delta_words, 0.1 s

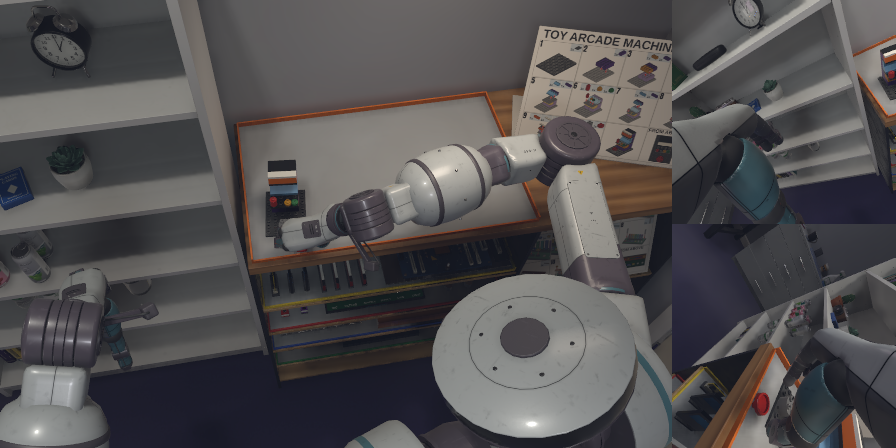R -81 1127 711, -13 84 52, -98 -4 -19, 31, tips 22 24 153, 22 97 155, 9 54 93. L -370 908 406, 0 100 0, 48 0 -88, 119, tips 21 14 152, 30 -130 154, 6 -130 154. Camera 1183, 0 83 55, 100 0 0

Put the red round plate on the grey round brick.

R down 8 close 10t500505500i501491500m500500500 L right 0
